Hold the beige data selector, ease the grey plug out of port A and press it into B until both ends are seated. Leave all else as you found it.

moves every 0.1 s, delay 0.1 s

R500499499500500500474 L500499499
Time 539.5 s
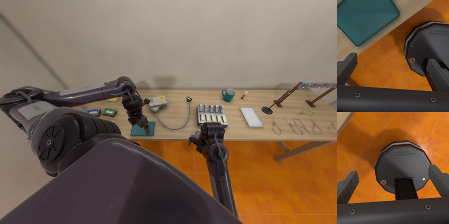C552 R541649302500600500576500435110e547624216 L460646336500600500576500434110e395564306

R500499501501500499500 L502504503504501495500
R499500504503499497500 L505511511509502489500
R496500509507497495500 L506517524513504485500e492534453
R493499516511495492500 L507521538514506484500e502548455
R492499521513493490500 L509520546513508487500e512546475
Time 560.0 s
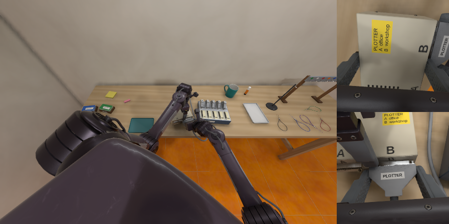C552 R535664359482571568596498528069e567612235 L523660373500600500527500404100e475620297

R498496503502501501500 L501499495498500500500
R500498500501500501500 L500498497500499500500
R501498498500500500500 L499497499501498500500
hold
R500498499 L500498499500499500500
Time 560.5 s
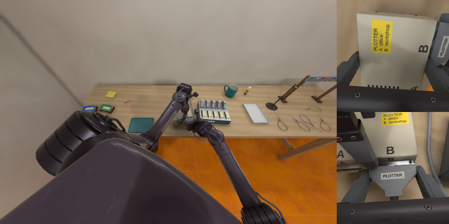C552 R535664359481571568596498528069e567612235 L523660373500600500527500404100e475620297

hold
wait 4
R500497498
hold
hold
hold
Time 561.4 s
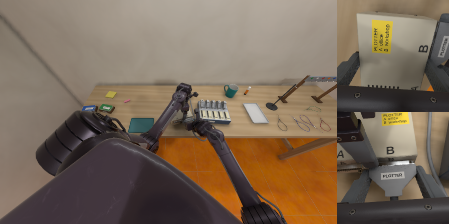C552 R535664359482571568596498528069e567612236 L523660373500600499527499404100e476620297

R500497498501501501517
hold
hold
R500498499 L500498499501499500500
hold
hold
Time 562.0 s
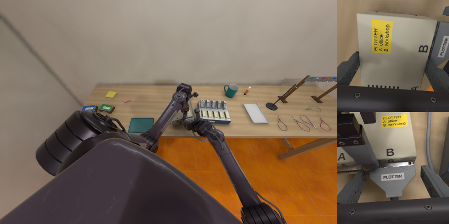C552 R535663359481570569596499527086e567612235 L523660373500600500527500404100e475620297

R501498496
R502494493e506499498
R503487487500500500524
R504479481
R506475478
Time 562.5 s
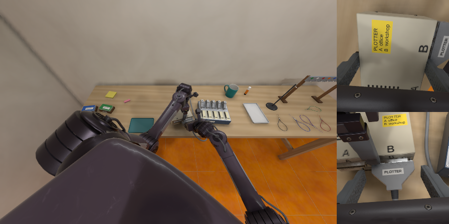C552 R536658354482570569596499527087e571613231 L523660373500600500527500404100e475620297

R505473479
R504479484
R502489492
hold
hold
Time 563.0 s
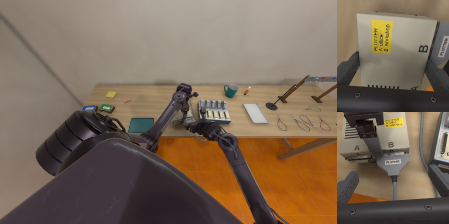C552 R538650348482570569596499527110e573615226 L523660373500600500527500404100e475620297

hold
hold
hold
R500500499
hold
hold
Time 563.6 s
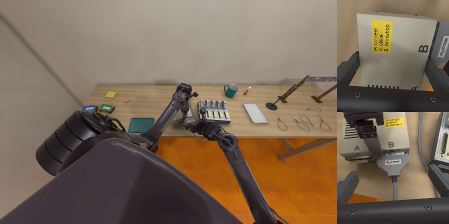C552 R538650349481570569596499527110e573615226 L523660373500600500527500404100e475620297

hold
L496497502
L492497507
L485496515
L478496523
L471497529
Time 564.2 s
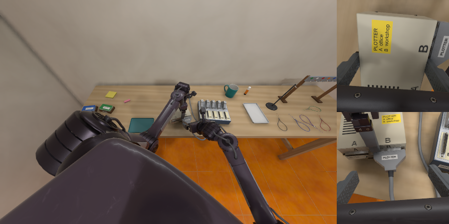C552 R537650349481570569596499527110e573615226 L518660379500600500527500404100e475619300

L468497533
L467497534
L467496534
L467496534
L467496534
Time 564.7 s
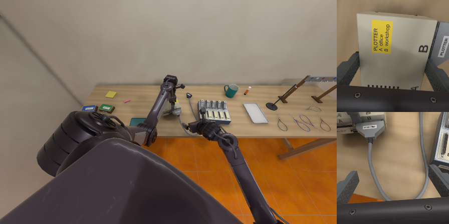C552 R538650349482570569596499527110e573615226 L502660396500600500527500404100e473614309

L467496533
L467496533
L468497533500500500500
L470499531
L478504522
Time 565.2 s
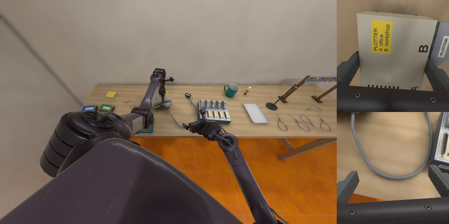C552 R538650348482570569596499527110e573615225 L484661415500600499527499404100e469602325

L486507511
L494507503
L498504498
L500502496
L500500496
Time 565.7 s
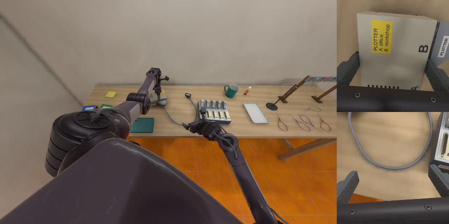C552 R538650348481570569596499527110e574615225 L477666422500600500527500404100e467592334

L500498497
L499500497
hold
hold
hold
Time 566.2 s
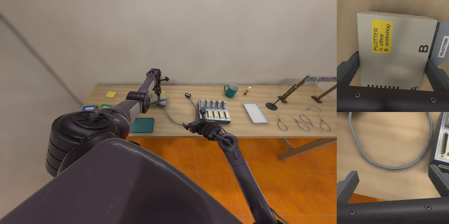C552 R538650349481570569596499527110e573615226 L477667423500600500527500404100e467590335

L500500497500500500510
hold
hold
hold
hold
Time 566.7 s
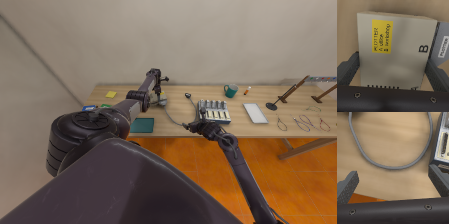C552 R538650349481570569596499527110e573615226 L477667423500600500528500404110e467589336

hold
L500497496
R500499498 L500492496
L500484497501501501500
L500476497505501500500
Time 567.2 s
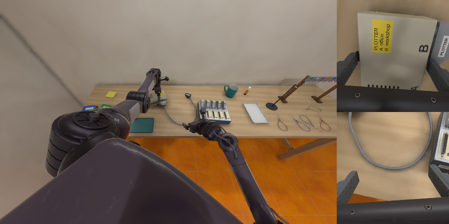C552 R538650348481570569596499527110e573615226 L477665423500600499527499404110e467592334

L501471496509500499500
L500468494511500498500
L500465493513500498500
L499472493512500499500
L500486495
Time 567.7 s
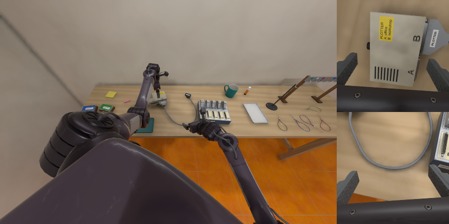C552 R538650348481570569596499527110e573615226 L477650421502599516527515405110e465606322

hold
hold
hold
hold
hold
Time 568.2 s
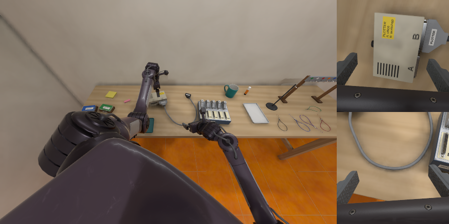C552 R538650349481570569596499527110e573615226 L477647421502598521527520406110e465608320

hold
hold
hold
hold
hold
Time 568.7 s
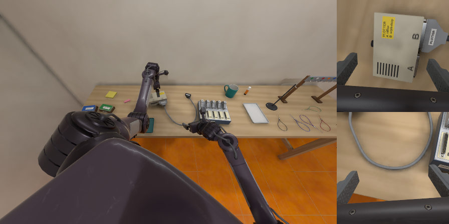C552 R538650349482570569596499527110e573615226 L477647421502598521527520406110e465608320

hold
hold
hold
hold
hold
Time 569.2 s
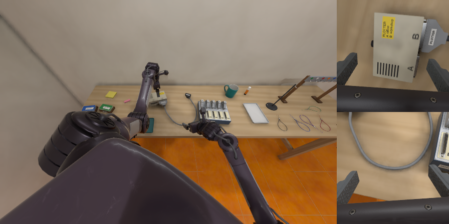C552 R538650349481570569596499527110e573615226 L477647421502598521527520406110e465608320

done
